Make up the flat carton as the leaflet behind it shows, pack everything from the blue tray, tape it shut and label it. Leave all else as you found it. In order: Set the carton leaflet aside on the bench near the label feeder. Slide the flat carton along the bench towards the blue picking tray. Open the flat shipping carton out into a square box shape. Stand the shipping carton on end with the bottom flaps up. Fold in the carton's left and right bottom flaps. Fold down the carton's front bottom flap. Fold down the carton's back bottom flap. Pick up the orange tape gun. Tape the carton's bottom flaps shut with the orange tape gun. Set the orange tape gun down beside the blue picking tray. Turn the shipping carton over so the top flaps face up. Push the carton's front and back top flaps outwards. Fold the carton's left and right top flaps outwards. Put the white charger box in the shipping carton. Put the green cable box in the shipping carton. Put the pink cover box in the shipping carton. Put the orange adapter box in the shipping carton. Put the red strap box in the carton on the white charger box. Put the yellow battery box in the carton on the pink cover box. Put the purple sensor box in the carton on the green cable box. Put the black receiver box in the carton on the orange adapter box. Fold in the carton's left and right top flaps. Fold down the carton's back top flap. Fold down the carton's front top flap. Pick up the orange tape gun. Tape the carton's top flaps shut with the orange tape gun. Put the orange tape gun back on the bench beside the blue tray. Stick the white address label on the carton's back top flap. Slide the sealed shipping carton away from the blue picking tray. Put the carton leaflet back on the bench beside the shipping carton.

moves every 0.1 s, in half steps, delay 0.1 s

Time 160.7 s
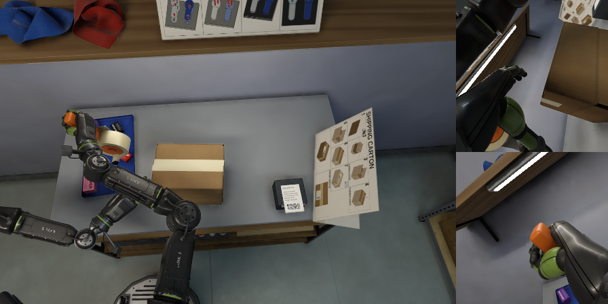C564 R372699379411519541536474590000t511553610i519534595m506538567r489532564l480530569e469727306 L418755340513547587417554484096t515530612i521377613m504376614r487376610l472382591e323710300

R502500498500500500500e498502500 L460486518526502527500
R502500498500500500500e500498500 L468486515526500527500
R502498498e500496500 L476482514528500526500
Re500498500 L482482513528500526500e491492495
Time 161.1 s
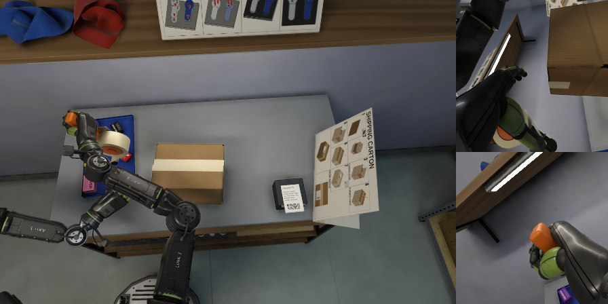C564 R372700380410517541536475590000t511553610i519534595m506538567r489532564l480530569e470728306 L410752344507533594409540493096t515530612i521377613m504376614r487376610l472382591e319704298

R501502496 L484480514526500527500e487502494
R499502496 L486480512526502527500e481508493
L484478512526502527500e485502492
R499500496 L484480512526500527500e489498493
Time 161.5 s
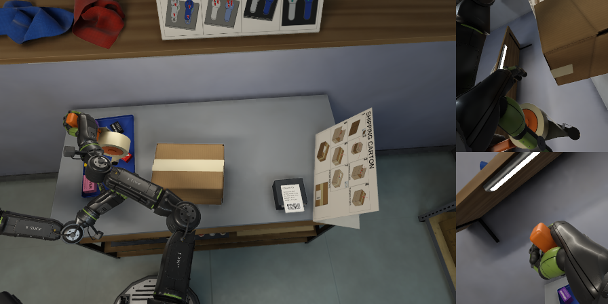C564 R372701380410517541536475590000t511553610i519534595m506538567r489532564l480530569e469729305 L406748347503514599402521500096t515530612i521377613m504376614r487376610l471382591e316704296

R501500496e502496500 L484480512524500525500e485506492
Re502496500 L491488505514502516500e487510494
Re502494500 L498494500
L502498498502500500500
